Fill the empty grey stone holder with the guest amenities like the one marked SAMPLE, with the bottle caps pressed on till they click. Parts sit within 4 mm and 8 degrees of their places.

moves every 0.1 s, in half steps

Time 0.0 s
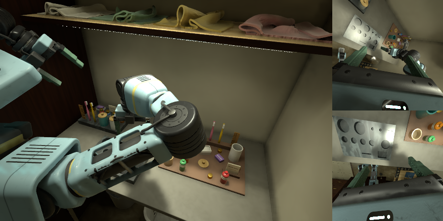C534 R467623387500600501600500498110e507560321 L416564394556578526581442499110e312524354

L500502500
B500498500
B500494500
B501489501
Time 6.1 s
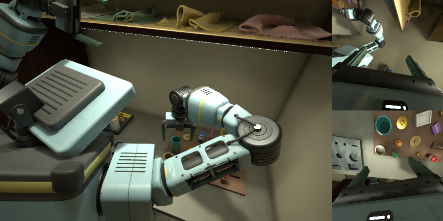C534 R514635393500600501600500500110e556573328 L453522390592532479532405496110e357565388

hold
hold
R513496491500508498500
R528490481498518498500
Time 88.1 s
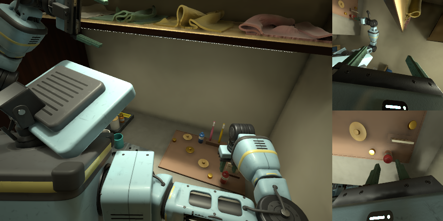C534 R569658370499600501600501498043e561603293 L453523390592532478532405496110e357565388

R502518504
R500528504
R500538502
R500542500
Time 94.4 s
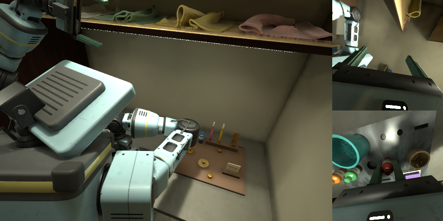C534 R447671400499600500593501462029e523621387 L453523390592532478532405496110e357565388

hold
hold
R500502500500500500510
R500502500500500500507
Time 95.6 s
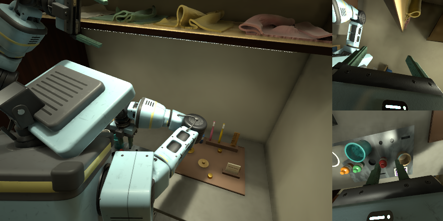C534 R454655402499600501594501466041e528614385 L453523390592532478532405496110e357565388

R596474531498480500500e569482447
R600486532500474498500e567486443
R600490532500470498500
R600494532500468498500
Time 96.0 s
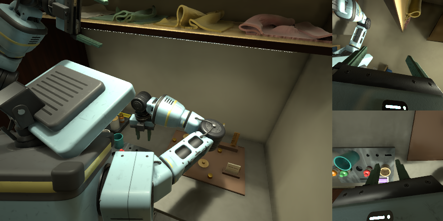C534 R477651409499600500599501487043e542611373 L453523390592532478532405496110e357565388

R600496532500468500500
R600498532500466500500
R602498532500464498500
R600500532502464498500
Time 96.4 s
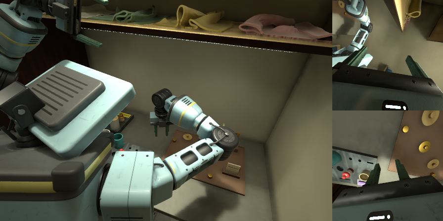C534 R497651416499600500600501509043e551611363 L453523390592532478532405496110e357565388

R600500532502464500500
R602502534500464500500e519492468
R602502534500464498500
R600504532500466498500
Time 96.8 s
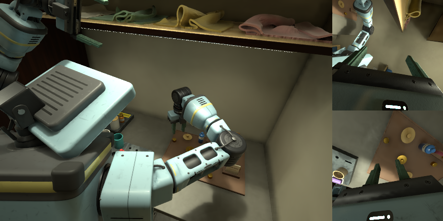C534 R521651424499600501593500538043e555610356 L453523390592532478532405496110e357565388

R600506532500468500500
R600508532500470500500
R600510532500472498500
R596516531502476498500
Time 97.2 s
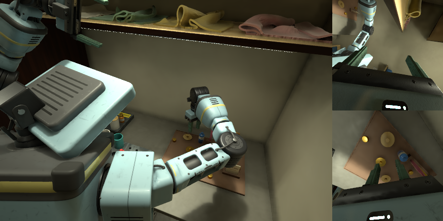C534 R543653430499600500583501556043e555611355 L453523390592532478532405496110e357565388

R587522529502482498500
R561524522500488500500
R531524513500492500500
R511516505e500496500
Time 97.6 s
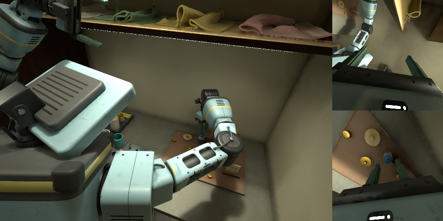C534 R554658434499600500578501563043e554612357 L453523390592532478532405496110e357565388

hold
R500498500
hold
R500502500
R498514500
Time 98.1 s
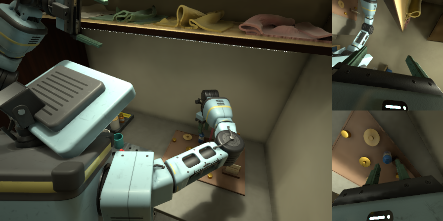C534 R554658434499600501578500563043e554611357 L453523390592532478532405496110e357565388

R498530500
R498550500
R498562500
R500550500
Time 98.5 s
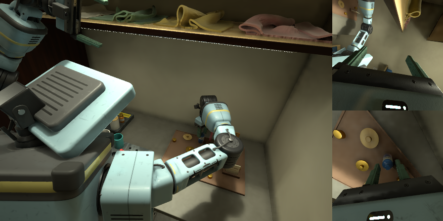C534 R554668434499600501578500563043e554614357 L453523390592532478532405496110e357565388

R500528500
R500510500
hold
hold
R500500500500500500480
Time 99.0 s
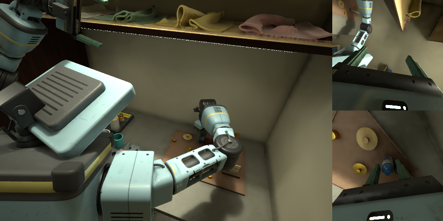C534 R554672434499600501578500563043e554616357 L453523390592532478532405496110e357565388

hold
hold
hold
hold
R500500500500500500493
R500500500500500500504
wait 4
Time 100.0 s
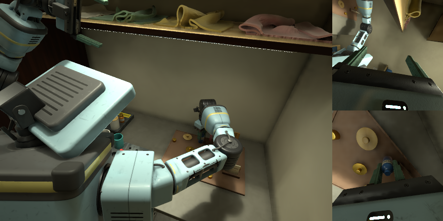C534 R554672434499600501578500563029e554616357 L453523390592532478532405496110e357565388

R500484500
R500464500
R500444500
R494434499500502500500
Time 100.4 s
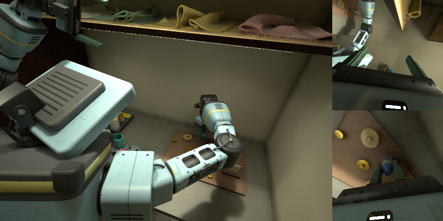C534 R554663434499600501578500563029e554614357 L453523390592532478532405496110e357565388

R465436491500506500500
R432448483500510500500
R409464477500514500500e505484491
R401478476500518500500e502490498
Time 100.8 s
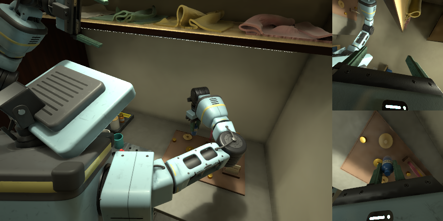C534 R539653430500600502583499556029e555610355 L453523390592532478532405496110e357565388

R397488474500522500500
R397492474498524500500
R395494474498526502500
R395496474500526502500
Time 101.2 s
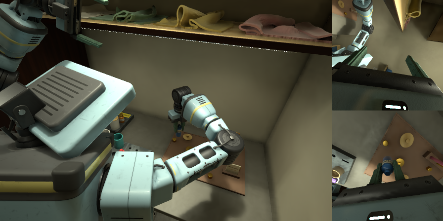C534 R516651425500600501592500540029e554611358 L453523390592532478532405496110e357565388

R395498474500528500500
R395498474500530500500e477498534
R397500474500530502500e476496537
R397500474500530502500e468498543
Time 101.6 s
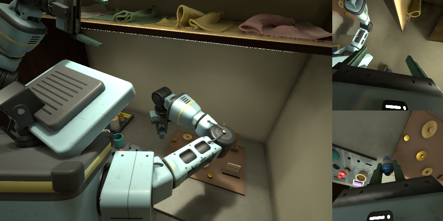C534 R494651419500600501598500519029e549611365 L453523390592532478532405496110e357565388

R397502472498530502500e461504550
R395496476500530502500e455500553
R397500474500530500500e451502553
R397500474500528500500e445500554
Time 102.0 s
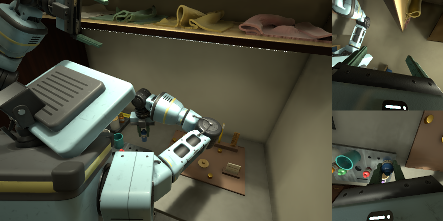C534 R474651414500600501600500500029e540611376 L453523390592532478532405496110e357565388

R397502474498526502500e437500555
R395502474498526502500
R395502474500524502500
R399506476500520500500
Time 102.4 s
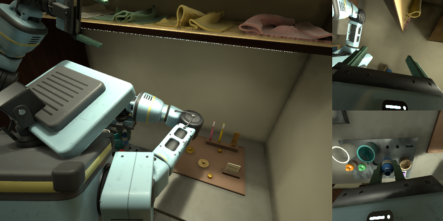C534 R449651408499600500598501480029e525611388 L453523390592532478532405496110e357565388

R409530477500516500500
R426552481500512502500
R455558488
R481550494e484518504
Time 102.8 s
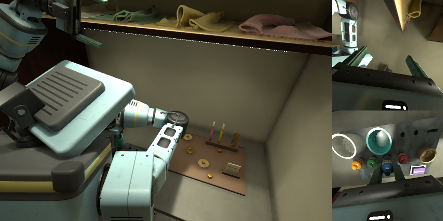C534 R436661404499600499596501473029e512616394 L453523390592532478532405496110e357565388

R496534498e498512498
R500518500
R500508500500502500500
hold
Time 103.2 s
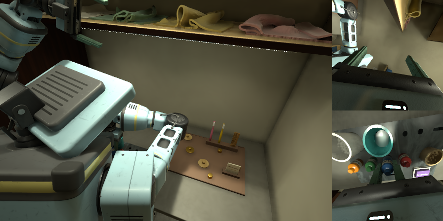C534 R435665404499600500596501472029e512619393 L453523390592532478532405496110e357565388

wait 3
R502502500500498500500
R502506500
R500510500
R500510500
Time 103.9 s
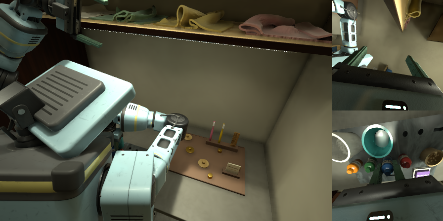C534 R436666404499600500596501473029e512619393 L453523390592532478532405496110e357565388

R500510500
R500510500
R500512500
R500512500
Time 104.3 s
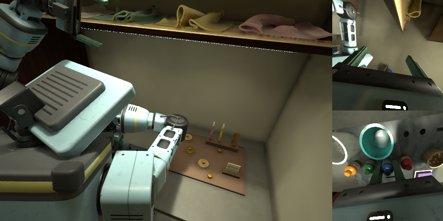C534 R435668404499600500596501473029e512620393 L453523390592532478532405496110e357565388

R500512500
R500510500
R500510500
R500508500
